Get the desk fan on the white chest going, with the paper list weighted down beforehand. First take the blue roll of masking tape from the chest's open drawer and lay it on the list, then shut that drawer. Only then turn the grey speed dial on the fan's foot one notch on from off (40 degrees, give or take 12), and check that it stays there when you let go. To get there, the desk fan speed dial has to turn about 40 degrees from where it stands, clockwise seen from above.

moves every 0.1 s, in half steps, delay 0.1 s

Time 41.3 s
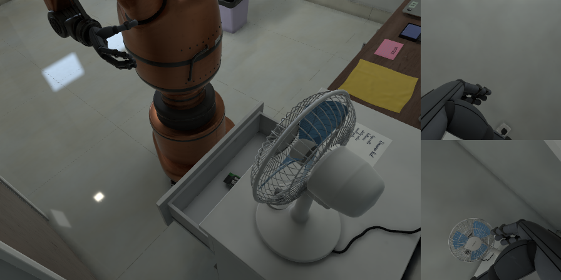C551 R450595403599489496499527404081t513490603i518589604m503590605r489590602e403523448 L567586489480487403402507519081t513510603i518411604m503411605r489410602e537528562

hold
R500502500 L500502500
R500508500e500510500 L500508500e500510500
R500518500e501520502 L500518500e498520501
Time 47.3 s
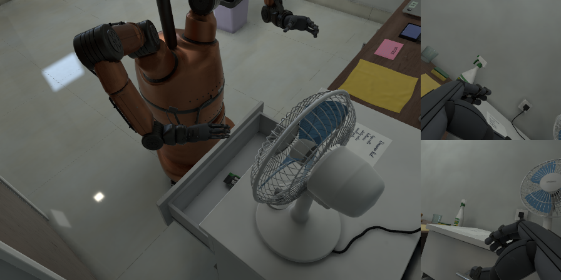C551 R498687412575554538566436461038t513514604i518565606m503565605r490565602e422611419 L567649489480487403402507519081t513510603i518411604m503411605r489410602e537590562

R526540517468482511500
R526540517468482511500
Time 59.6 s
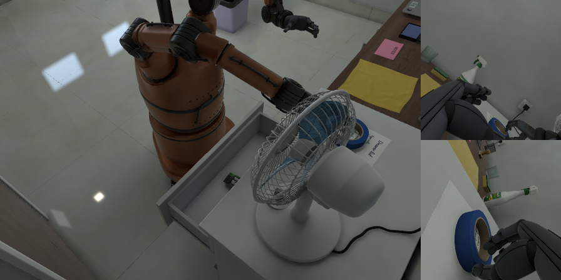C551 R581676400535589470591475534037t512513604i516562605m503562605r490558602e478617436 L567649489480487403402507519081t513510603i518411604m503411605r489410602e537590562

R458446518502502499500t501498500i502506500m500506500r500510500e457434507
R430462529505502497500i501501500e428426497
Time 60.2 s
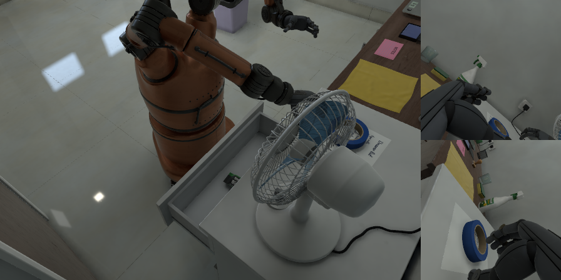C551 R556671407538589476591468528045t512510604i517568605m503568605r490568602e450603428 L567649489480486403402507519081t513510603i518411604m503411605r489410602e537590562

R399550515512504497500
R400554512514504496500
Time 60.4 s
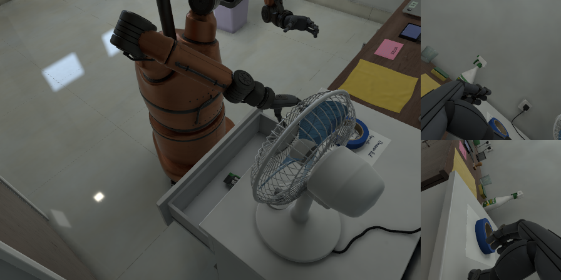C551 R545676409539589478591466525045t513510604i517568605m503568605r490568602e438608422 L567649489480487403402507519081t513510603i518411604m503411605r489410602e537590562

R400554512513504494500
R400554512511504495500
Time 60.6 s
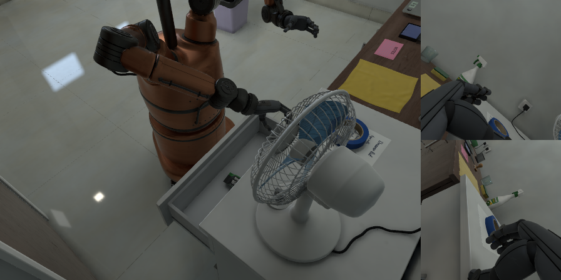C551 R535682410541589481590463522045t513510604i517568605m503568605r490568602e425616417 L567649489480487403402507519081t513510603i518411604m503411605r489410602e537590562

R401554511511504495500
R403556511511504495500
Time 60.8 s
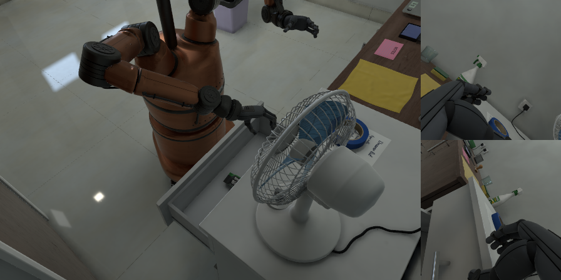C551 R524687412543589484590460519045t513510604i517568605m503568605r490568602e413623415 L567649489480487403402507519081t513510603i518411604m503411605r489410602e537590562

R402556509511504495500
R401556510511502495500
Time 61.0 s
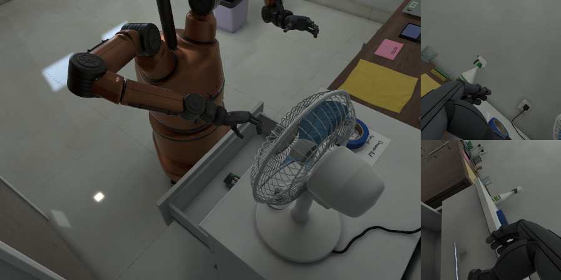C551 R513693412544589486589458516045t513510604i517568605m503568605r490568602e402631415 L567649489480487403402507519081t513510603i518411604m503411605r489410602e537590562

R401556511511504495500
R403558511511504495500
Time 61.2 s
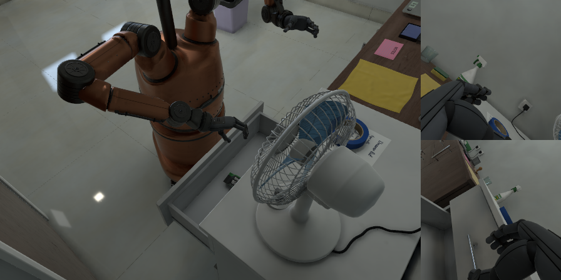C551 R503699414546588489588455513045t513510604i517568605m503568605r490568602e391637419 L567649489480487403402507519081t513510603i518411604m503411605r489410602e537590562

R403558511511504495500
R403558511511504495500
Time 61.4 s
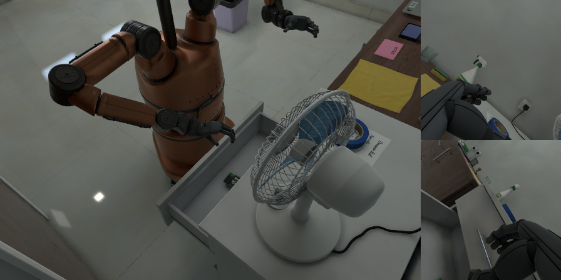C551 R492705414548587491588453510045t513510604i517568605m503568605r490568602e381643423 L567649489480487403402507519081t513510603i518411604m503411605r489410602e537590562

R403556511511504495500e430524553
R402558509511504495500e441518552
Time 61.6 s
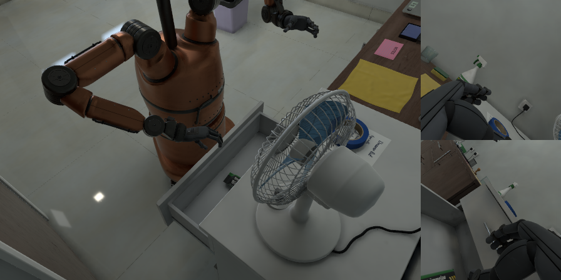C551 R482711416550587494587451507045t513510604i517568605m503568605r490568602e373646429 L567649489480487403402507519081t513510603i518411604m503411605r489410602e537590562

R404558508511504495500e451520550
R404562508511504495500
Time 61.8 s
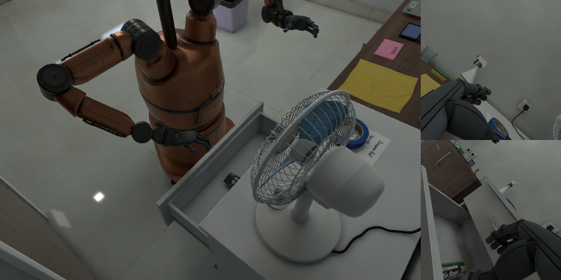C551 R472717416551586496586449503045t513510604i517568605m503568605r490568602e367648435 L567649489480487403402507519081t513510603i518411604m503411605r489410602e537591562

R408564506507504497500
R412568506506502499500
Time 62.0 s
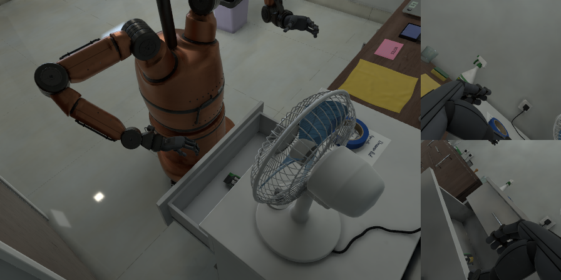C551 R462724417553585498585447500045t513510604i517568605m503568605r490568602e363651440 L567649489480487403402507519081t513510603i518411604m503411605r489410602e537590562

R421576502
R432582497
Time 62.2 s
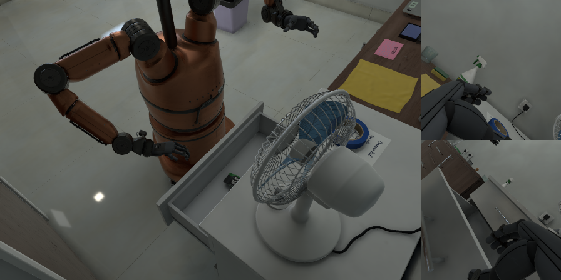C551 R453732417553585499585447500045t513510604i517568605m503568605r490568602e361654443 L567649489480487403402507519081t513510603i518411604m503411605r489410602e537590562

R457582489
R482576486
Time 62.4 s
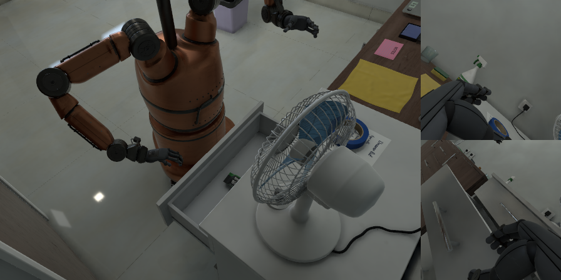C551 R448741416553585499585447499045t513510604i517568605m503568605r490568602e361660444 L567649489480487403402507519081t513510603i518411604m503411605r489410602e537590562

R498558487
R504538489500500500500
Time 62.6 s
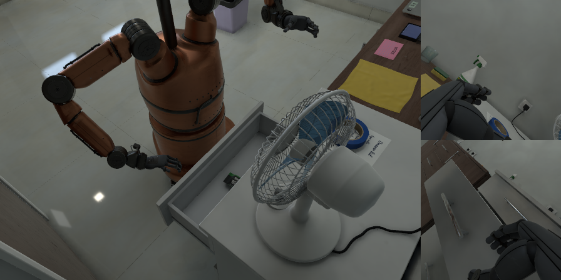C551 R447748415553585499585447499045t513510604i517568605m503568605r490568602e363666443 L567649488480487403402507519081t513510603i518411604m503411605r489410602e537590562

R504520494
hold
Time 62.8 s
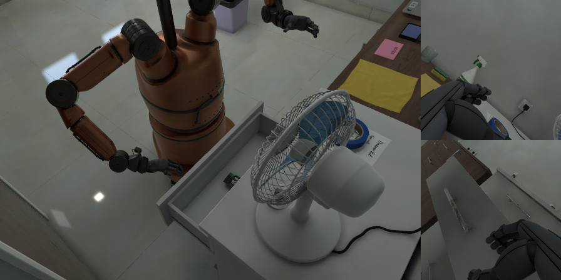C551 R448751414553585499585447499045t513510604i517568605m503568605r490568602e364668442 L567649489480487403402507519081t513510603i518411604m503411605r489410602e537590562

hold
hold
hold
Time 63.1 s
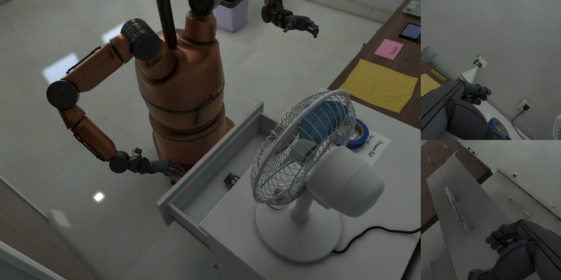C551 R448751414553585499585447499045t513510604i517568605m503568605r490568602e364668442 L567649489480487403402507519081t513510603i518411604m503411605r489410602e537590562

R515498489
R527498478
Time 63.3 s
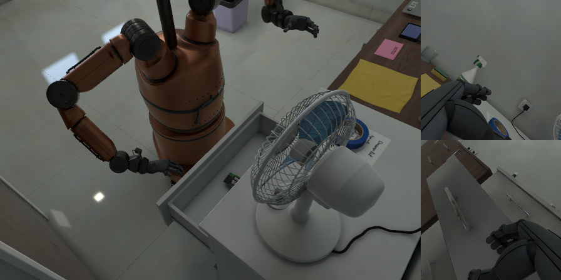C551 R449751413553585499585447499045t513510604i517568605m503568605r490568602e364668442 L567649489480486403402507519081t513510603i518411604m503411605r489410602e537590562

R532500474
R533500471
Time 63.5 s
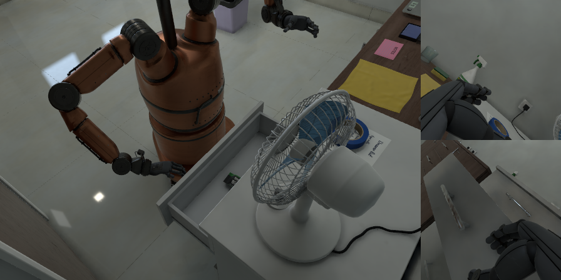C551 R453751410553585499585447499045t513510604i517568605m503568605r490568602e367669439 L567649489480487403402507519081t513510603i518411604m503411605r489410602e537590562

R542500462
R553498453
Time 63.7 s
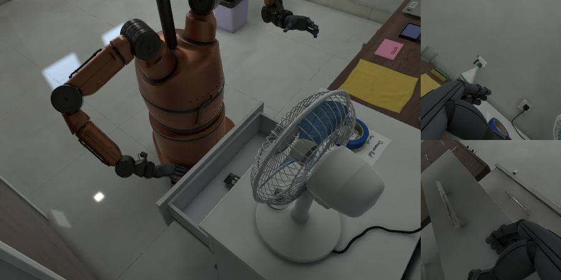C551 R456751407553585499585447500045t513510604i517568605m503568605r491565601e370670436 L566649489480486403402508519081t513510603i518411604m503411605r489410602e537590562

R566500442r498504501e556508449
R572500437r498505501
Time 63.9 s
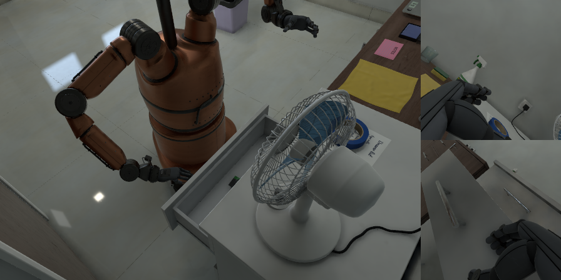C551 R463751401553584500584447500045t513510604i517568605m503568605r491565601e375672431 L567649489480487403402507519081t513510603i518411604m503411605r489410602e537590562

R574498436
R574498436r497505501
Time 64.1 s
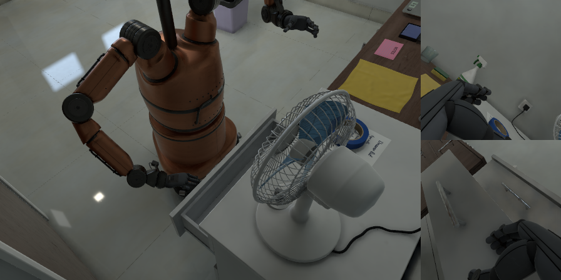C551 R470751395553585500585447500045t513510604i517568605m503568605r491566602e382673426 L567649489480487403402507519081t513510603i518411604m503411605r489410602e537590562

R576498435
R576496435
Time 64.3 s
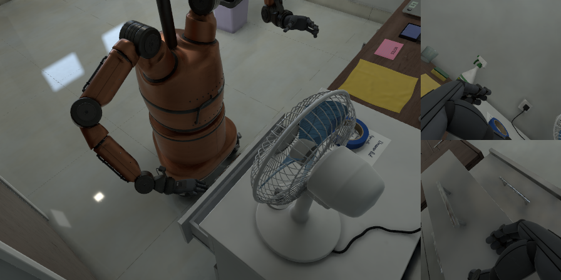C551 R478751388553585500585447500045t513510604i517568605m503568605r490567603e390675422 L567649489480487403402507519081t513510603i518411604m503411605r489410602e537590562

R574496436498500501500r497504500
R570496438
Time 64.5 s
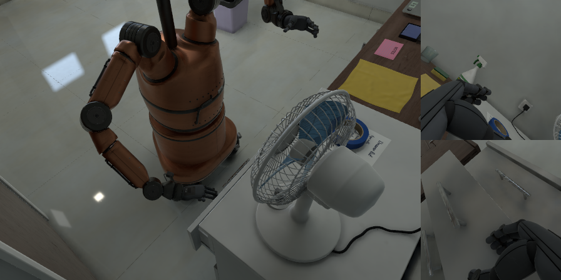C551 R486751382553585500585447500045t513510604i517568605m503568605r490567603e399676418 L567649489480487403402507519081t513510603i518411604m503411605r489410602e537590562

R561496447r498505500
R552496455
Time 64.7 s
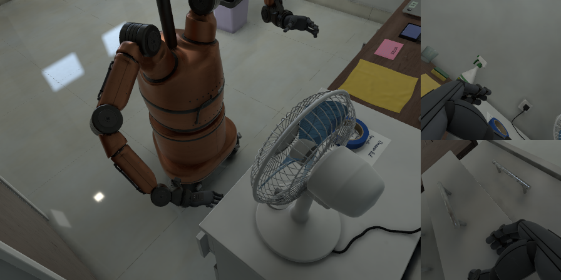C551 R493751376553585500585447500045t513510604i517568605m503568605r489568603e407677416 L567649489480487403402507519081t513510603i518411604m503411605r489410602e537590562

R536496468
R525496479r499504499
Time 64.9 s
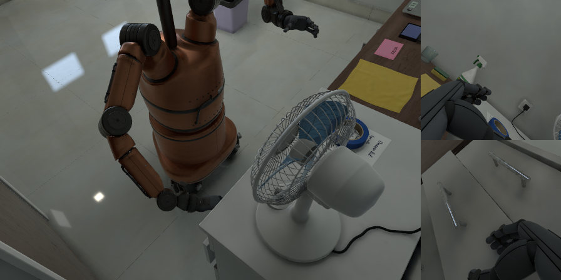C551 R497750373553585500585447500045t513510604i517568605m503568605r488570603e413678415 L567649489480487403402507519081t513510603i518411604m503411605r489410602e537590562

R517498485
R515498489r500502499
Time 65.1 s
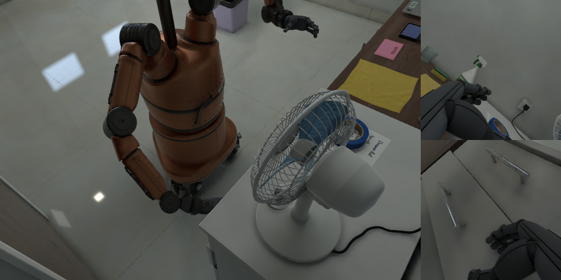C551 R499750371553585500585447500045t513510604i517568605m503568605r488569602e415679415 L567649489480487403402507519081t513510603i518411604m503411605r489410602e537590562

R513498490
R509500491
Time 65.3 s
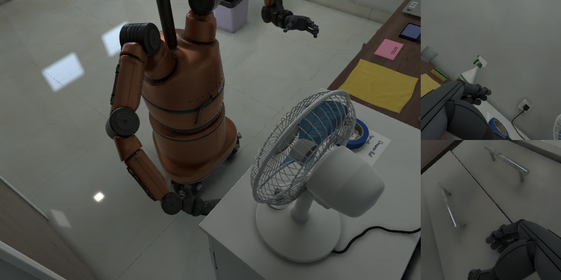C551 R500750370553585500585447500045t513510604i517568605m503568605r488571602e417679414 L567649489480487403402507519081t513510603i518411604m503411605r489410602e537590562

R504500494r501498500
R502500499r501497501
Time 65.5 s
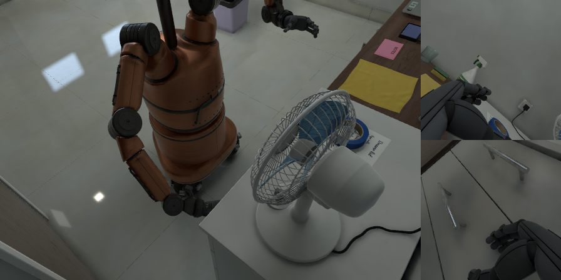C551 R500750369553585500585447500045t513510604i517568605m503568605r489571602e418679414 L567649489480487403402507519081t513510603i518411604m503411605r489410602e537590562

Rr501497501
hold
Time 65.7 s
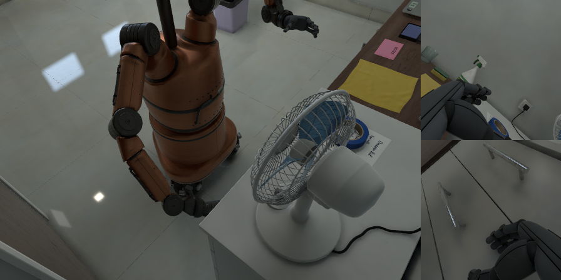C551 R501750369553585500585447500045t513510604i517568605m503568605r489569602e418679414 L567649489480487403402507519081t513510603i518411604m503411605r489410602e537590562

R498496501t500495500i500505500m500506500r500505500
R486484513
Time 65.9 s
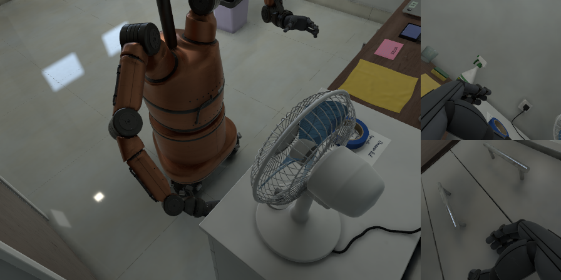C551 R501750369553585500585447500046t513510604i517568605m503568605r490569603e418679414 L567649489480487403402507519081t513510603i518411604m503411605r489410602e537590562

R472466524498500501500
R462438531490496502500
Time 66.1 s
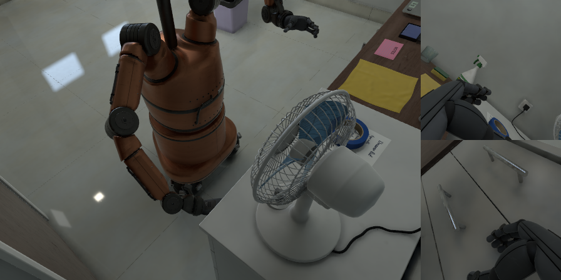C551 R498747372553585499585447500054t512506604i517572605m503573605r489573602e412675414 L567649488480487403402507519081t513510603i518411604m503411605r489410602e537590562

R463416533479492503500
R471404527474490506500
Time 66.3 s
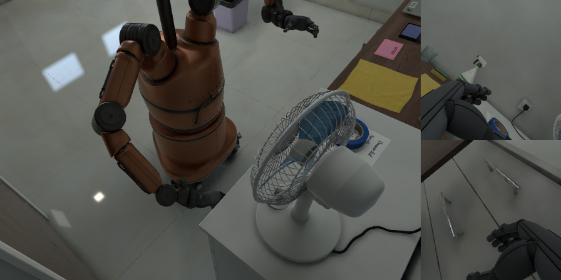C551 R494738375552585494586449506054t512506604i517572605m503573605r489574602e403667414 L567649489480486403402507519081t513510603i518411604m503411605r489410602e537590562

R481398520472488507500
R491394513471486505500
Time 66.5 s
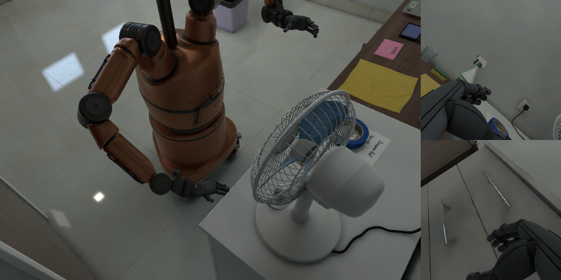C551 R491727377550586487586452515055t512506604i517572605m503573605r489574602e397657415 L567649489480486403402507519081t513510603i518411604m503411605r489410602e537590562

R497392508471486505500
R502392504471488505500
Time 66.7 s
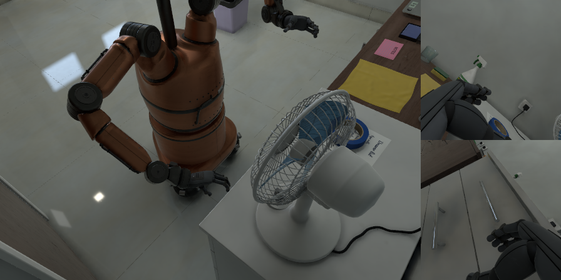C551 R491715378549585480586456525055t512506604i517572605m503573605r489574602e394648416 L567649489480486403402507519081t513510603i518411604m503411605r489410602e537590562

R506392499471488505500e501406511
R515394490469488506500
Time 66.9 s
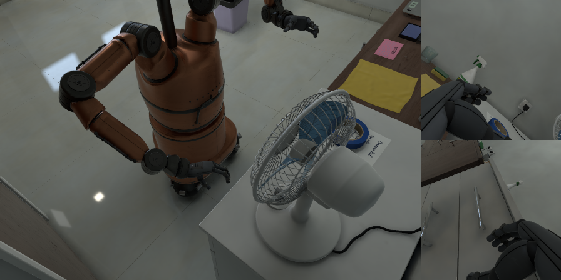C551 R491704378548583473586461533055t512506604i517572605m503573605r489574602e394638417 L567649489480486403402507519081t513510603i518411604m503411605r489410602e537590562

R525398484469486506500
R537408471469486506500
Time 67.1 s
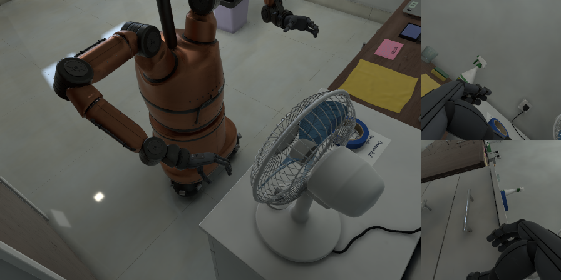C551 R494693376548581465585467541055t512506604i517572605m503573605r489574602e396629418 L567649489480486403402507519081t513510603i518411604m503411605r489410602e537590562

R550416461469488506500
R560424454469488506500
